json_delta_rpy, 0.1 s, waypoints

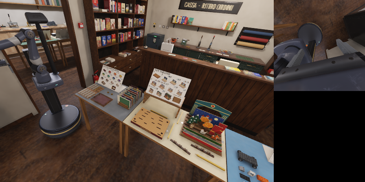R 169 -277 371, 0 0 -100, 0 -100 0, 110. Base. Camera 1723 -104 972, -54 61 -58, 70 71 9

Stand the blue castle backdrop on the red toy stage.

{"arm": {"position": {"x": 0.6, "y": -0.3, "z": -0.2}, "rotation": {"roll": 0.0, "pitch": 0.1, "yaw": 0.0}}, "base": {"forward": 29.3, "left": -24.8, "turn_left": 2.8}}
